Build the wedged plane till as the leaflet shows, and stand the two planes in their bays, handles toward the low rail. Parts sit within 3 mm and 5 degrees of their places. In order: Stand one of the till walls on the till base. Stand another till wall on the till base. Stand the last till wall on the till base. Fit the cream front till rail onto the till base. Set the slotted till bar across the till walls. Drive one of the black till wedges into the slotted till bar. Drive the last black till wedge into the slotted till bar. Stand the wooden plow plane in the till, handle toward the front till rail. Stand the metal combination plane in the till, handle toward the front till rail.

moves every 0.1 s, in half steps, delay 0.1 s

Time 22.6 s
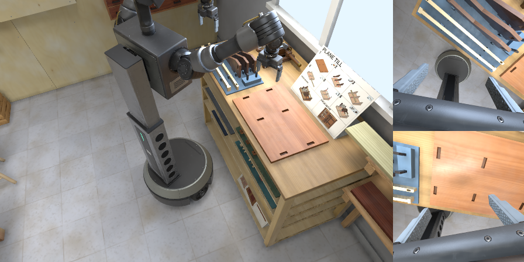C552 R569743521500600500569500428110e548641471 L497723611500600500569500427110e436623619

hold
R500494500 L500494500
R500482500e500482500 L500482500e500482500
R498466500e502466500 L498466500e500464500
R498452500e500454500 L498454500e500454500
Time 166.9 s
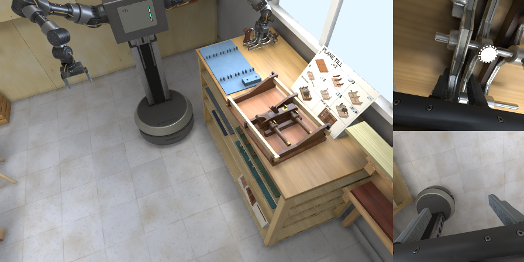C552 R310752543500600500405500468110e271651583 L584799677484599495533501406031e539687682

L465426488
L453424485
L446426480
L440430479
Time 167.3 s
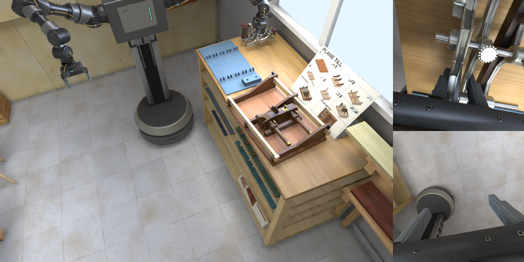C552 R309752543500600500405500468110e271651583 L578787675485599495533500406031e535673680

L438428479
L436428479
L432428478498498502500
L430430474
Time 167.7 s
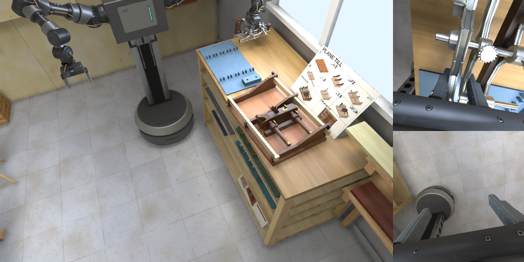C552 R309752543500600500405500468110e271651583 L565775670485599495533501406031e527657677

L433440468500498502500
L438448459500498502500
L444460447498498502500
L451472436498498500500e479478504
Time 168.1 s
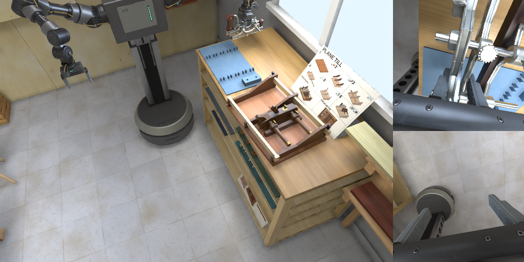C552 R309752544500600500405500468110e271651583 L551764664485599495536501407031e518644675

L454480426498498500500e496494522
L457484421498498502500e507506527
L459488421496498502500e515518524
L459488421e522526519
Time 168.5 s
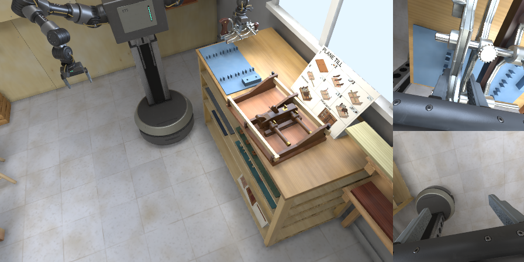C552 R309752543500600500405500468110e271651583 L542761648485599495538501407031e516642676

L459486419496500502500e523528511
L461486421496498502500e521530492
L464488428e516526480
L467488436e506514468
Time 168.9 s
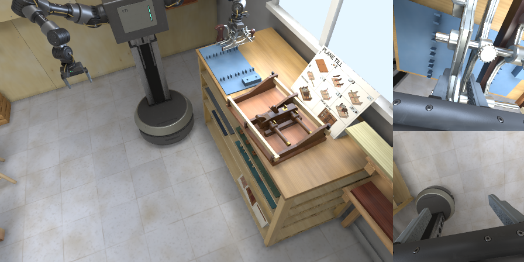C552 R309752543500600500405500468110e271651583 L534761631485599494539501408031e521647677

L470488446496500502500e500508468
L473488455496498502500e501510474
L479488468e506514485
L487488476e507512493
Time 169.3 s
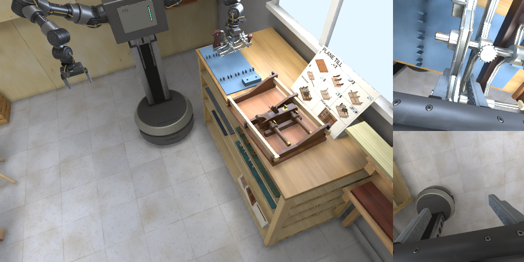C552 R309752543500600500405500468110e271651583 L528762619485599494541501409031e522650670

L491488487e502508496
Le502502500
hold
hold
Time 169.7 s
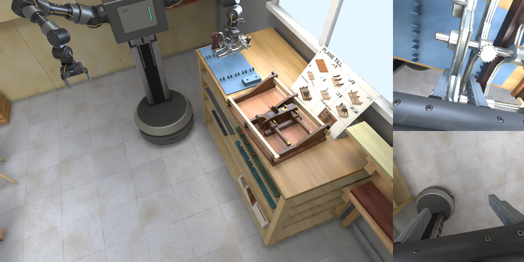C552 R309752543500600500405500468110e271651583 L526762615484599493541500409031e523651668

hold
B505500500
L498488502500498498500 B514500501
B525500501
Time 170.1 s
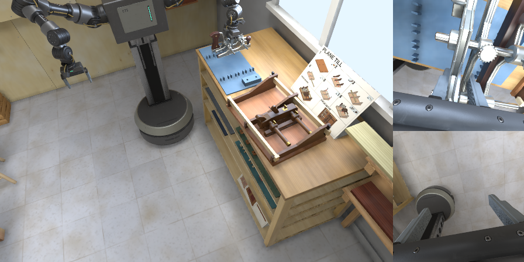C552 R309752543500600500405500468110e271651582 L526761615484599493541500409031e523651668

L501492492 B535500502
B544500502
B552500503
B558500503
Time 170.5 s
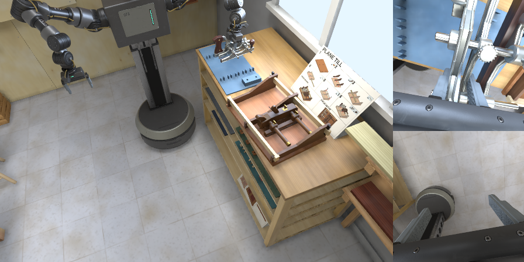C552 R315752526500600500406500467110e278651562 L532761599485599494542500409031e529651649

B563500503
B565500503
B568500504
B568500504
